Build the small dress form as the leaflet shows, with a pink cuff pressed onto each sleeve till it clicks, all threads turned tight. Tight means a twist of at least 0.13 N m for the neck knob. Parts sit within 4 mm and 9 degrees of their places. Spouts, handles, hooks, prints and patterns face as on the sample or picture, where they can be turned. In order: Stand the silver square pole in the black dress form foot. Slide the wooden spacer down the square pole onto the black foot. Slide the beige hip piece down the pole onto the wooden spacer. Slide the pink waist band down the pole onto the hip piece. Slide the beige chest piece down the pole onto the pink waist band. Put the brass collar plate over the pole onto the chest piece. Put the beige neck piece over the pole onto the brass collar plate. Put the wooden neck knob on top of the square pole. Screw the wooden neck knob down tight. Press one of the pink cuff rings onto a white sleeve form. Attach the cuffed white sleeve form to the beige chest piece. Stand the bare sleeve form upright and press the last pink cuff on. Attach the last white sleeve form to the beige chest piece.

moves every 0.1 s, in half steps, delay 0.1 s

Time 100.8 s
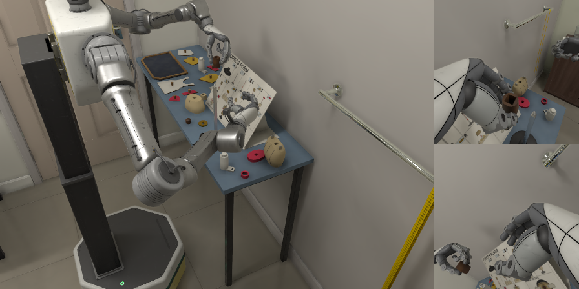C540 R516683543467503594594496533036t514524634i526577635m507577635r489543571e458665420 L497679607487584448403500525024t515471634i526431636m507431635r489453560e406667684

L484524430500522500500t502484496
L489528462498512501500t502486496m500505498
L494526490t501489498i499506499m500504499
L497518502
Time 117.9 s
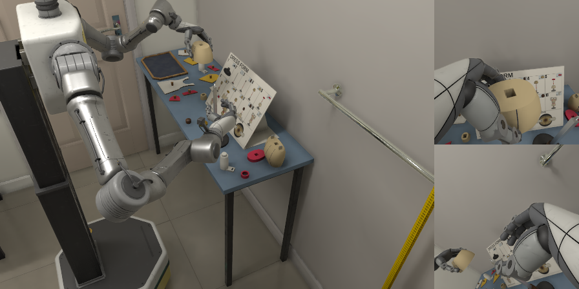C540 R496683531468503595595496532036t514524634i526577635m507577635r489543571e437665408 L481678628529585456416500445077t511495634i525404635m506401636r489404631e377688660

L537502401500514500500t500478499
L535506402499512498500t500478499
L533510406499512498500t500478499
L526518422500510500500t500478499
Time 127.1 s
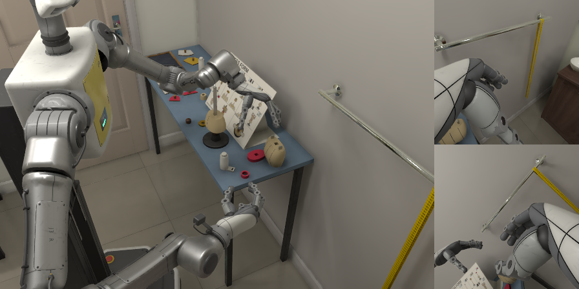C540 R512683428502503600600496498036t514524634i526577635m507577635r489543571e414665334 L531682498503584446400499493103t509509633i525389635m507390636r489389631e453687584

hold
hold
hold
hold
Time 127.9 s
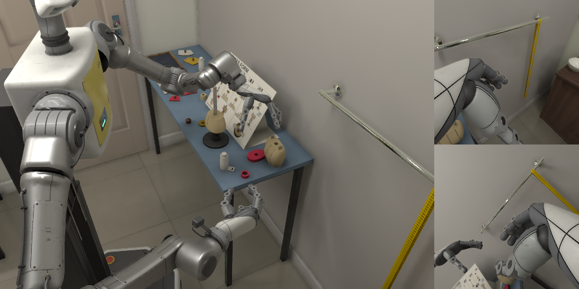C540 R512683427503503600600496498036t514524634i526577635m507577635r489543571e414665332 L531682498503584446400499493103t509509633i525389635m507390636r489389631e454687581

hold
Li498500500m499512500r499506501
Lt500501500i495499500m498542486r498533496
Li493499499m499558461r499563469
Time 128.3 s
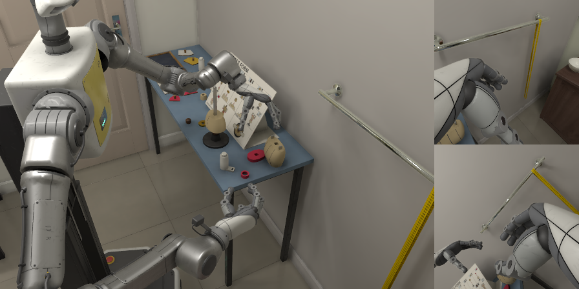C540 R512683428502503600600496498036t514524634i526577635m507577635r489543571e414665332 L531682498503584446400499493099t509509633i524389635m506399635r488394632e454687582

Lt500501500i494499499m501542452r501555448
Lm501518467r501527449
Lr501505472
Lm500502493r501500491
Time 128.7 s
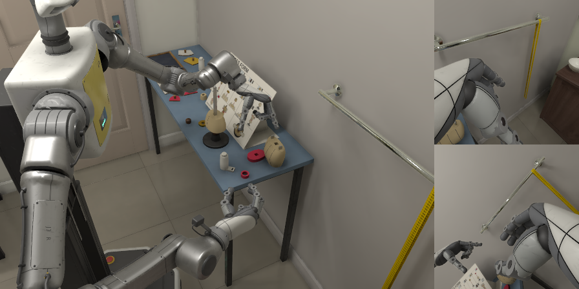C540 R512683428502503600600496498036t514524634i526577635m507577635r489543571e414665332 L531682498503584446400499493072t509510633i517391635m506452587r489456577e454687582

Lm501501494r500500497
L498502504500498500500t501495500i500502500
L496506509500494500500t501493501i499505500r500500499
L494516517500486500500i500507500
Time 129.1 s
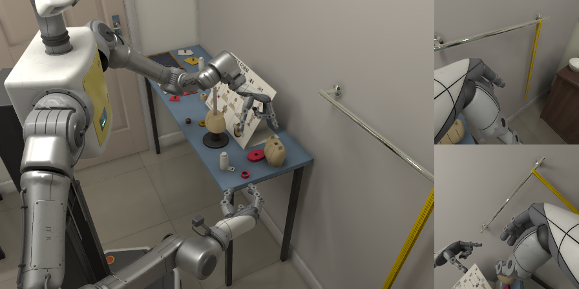C540 R512683428502503600600496498036t514524634i526577635m507577635r489543571e414665332 L531682498504584446400499492066t509506634i517395636m507453580r489456572e454687582

L493530527500476500500t501495500i500503499
L494542536500468500500i500497498
L492548542500464500500t501496500i500499499
L493550544500462500500i500502500
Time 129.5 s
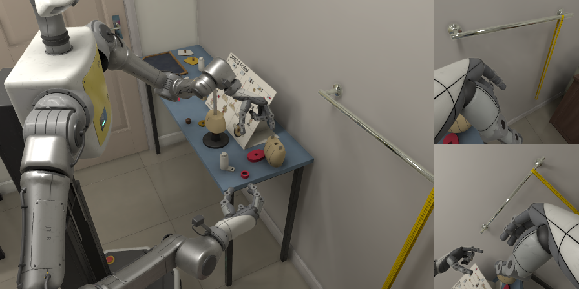C540 R512683428502503600600496498036t514524634i526577635m507577635r489543571e414665332 L531689504513584448403499474058t510500634i516398636m507453580r489456571e448692581

L493550544502460499500t500492501i500510501m500500498r500500498
L494548541502460499500t500499500i499500500m499500500r501500500
L494546541500460500500i500498500r500500501
L493546539500460500500i500496499m500500501r500500501e468526477
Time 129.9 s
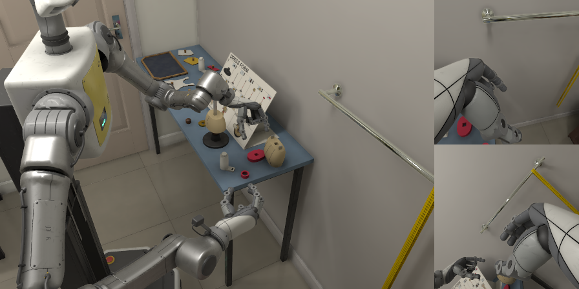C540 R512683428502503600600496498036t514524634i526577635m507577635r489543571e414665332 L530699513528584454415499448052t511496634i516402636m507453580r490456571e439700577

L495544538502460499500
L495542535502460499500
L494542534501460502500
L494540534501460502500
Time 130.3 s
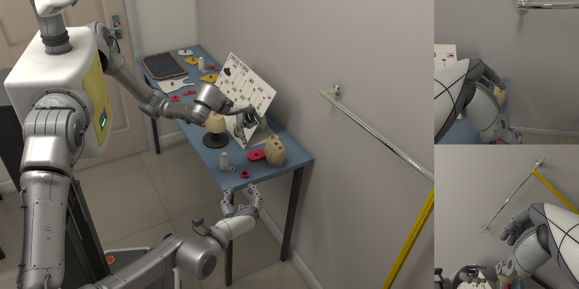C540 R512683428502503600600496498036t514524634i526577635m507577635r489543571e414665332 L530709521540584464433500426055t511498634i516400635m507453580r489456572e432706571

L496538533500460500500e488516468
L495538531502462499500e492514470
L495538531502462499500e494512466
L496540533500460500500e495512464
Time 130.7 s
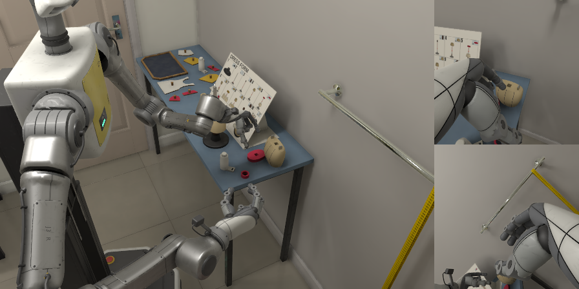C540 R512683428502503600600496498036t514524634i526577635m507577635r489543571e414665332 L530717528548584476456500410055t511498634i516400635m507453580r489456572e428710565

L496540533500460500500e499510463
L496540533501460502500e500508465
L497540534500460500500
L496542537502460499500
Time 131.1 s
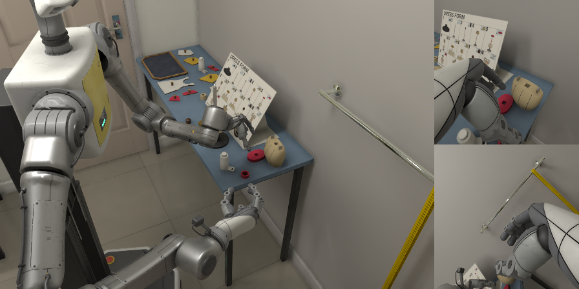C540 R512683428503503600600496498036t514524634i526577635m507577635r489543571e414665332 L529726535553585491484499401055t511498634i516400635m507453580r489456572e427712557

L496546540503462501500
L497548539501462502500
L498550540500460500500
L498552543500460500500e518496475
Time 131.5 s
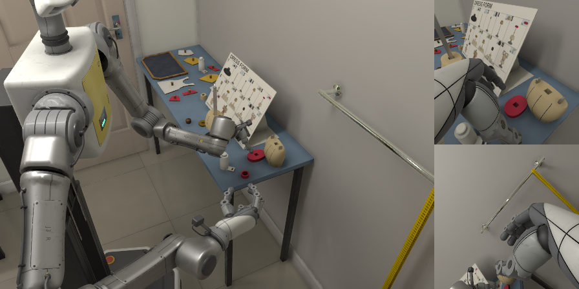C540 R512683428503503600600496498036t514524634i526577635m507577635r489543571e414665332 L529736544553585507513500401055t511498634i516400635m507453580r489456572e428713550

L498554543500462500500e523494479
L500556547500462500500e527492479
L505560544500466500500
L508554537500474500500
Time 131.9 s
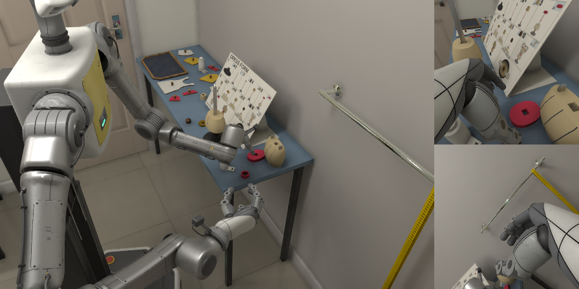C540 R512683428503503600600496498036t514524634i526577635m507577635r489543571e414665332 L529750555548585523542500409055t511498634i516400635m507453580r489456572e433712544

L510542524500486500500
L509524511
L503508505
hold
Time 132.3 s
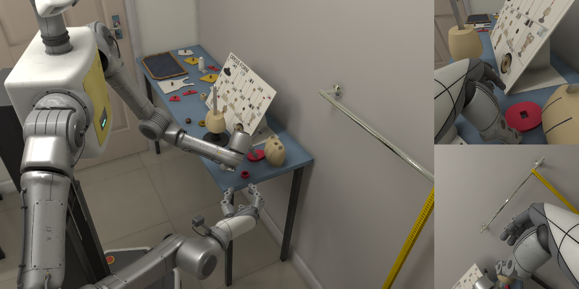C540 R512683428503503600600496498036t514524634i526577635m507577635r489543571e414665332 L531757558547585526548500412055t511498634i516400635m507453580r489456572e436710543

hold
hold
L504508502
L509518504
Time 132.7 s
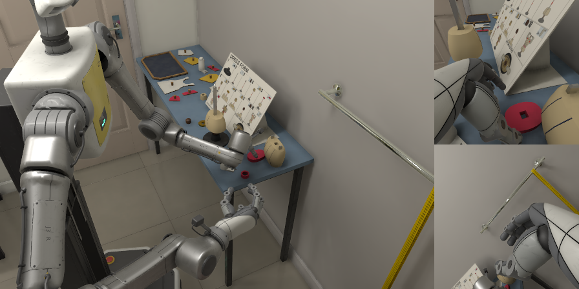C540 R512683428502503600600496498036t514524634i526577635m507577635r489543571e414665332 L531756558547585526548500412055t511498634i516400635m507453580r489456572e436710543

L517532509
L522542513t500499500i500503500
L520542514t501496500i500505500
L516532511t500495500i500505500m500500499r500500499
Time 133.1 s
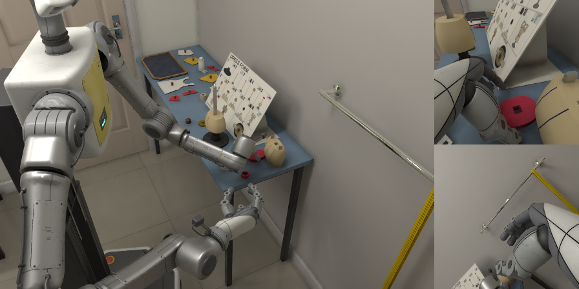C540 R512683428503503600600496498036t514524634i526577635m507577635r489543571e414665332 L536764560546585526548500412054t511497634i516402635m507453580r489456572e440709542

L511524510t500499500i500502500m499500500r500501500
L509516507t499500500i500501500m500500501r500501500
L502508503t500499500m500500501r500500501
Lr500499500
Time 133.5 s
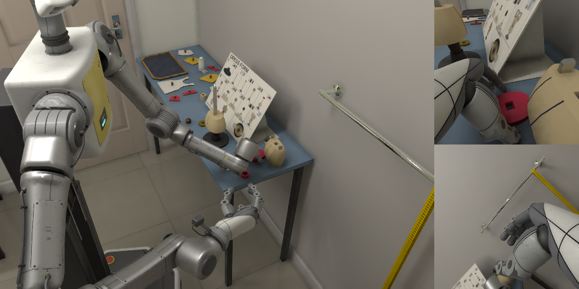C540 R512683428502503600600496498036t514524634i526577635m507577635r489543571e414665332 L538769562547585526548500412049t511494634i516405635m507453581r489457571e444706541

hold
Li500503500
Lt501496500i500506500
Li500506500
Lt501495500i500506500
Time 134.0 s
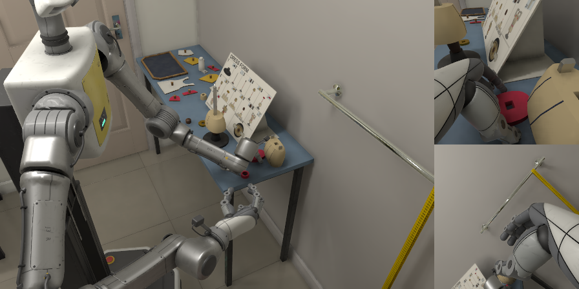C540 R512683428502503600600496498036t514524634i526577635m507577635r489543571e414665332 L538769561547585525548499412046t511494634i516409635m507453581r489456571e444706541

Li500505500
Lt501495500i500505500
Li500505500
Li500505500
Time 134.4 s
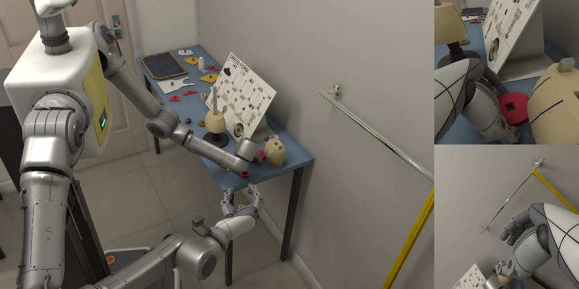C540 R512683428502503600600496498036t514524634i526577635m507577635r489543571e414665332 L539769561547585525548499412042t512492634i516416635m507453581r489456571e444706541

Li500505500
Li500499500
hold
Lt500495500i500505499m500500499
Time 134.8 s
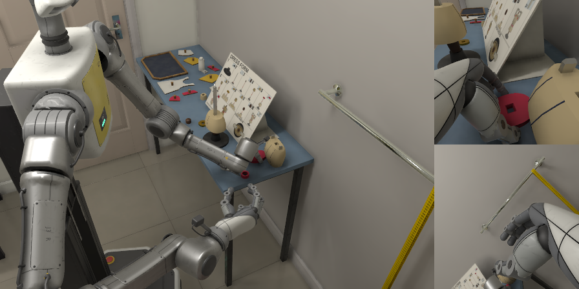C540 R512683428502503600600496498036t514524634i526577635m507577635r489543571e414665332 L539769561547585525548499412040t512492634i516418635m507453581r489456571e444706541

Lt500490500i501512498m500500497r500500497
Lt501485500i502515498m500500496
Lt501484499m500500496r500500497
Lt501484499i501512498m500500497r500500497
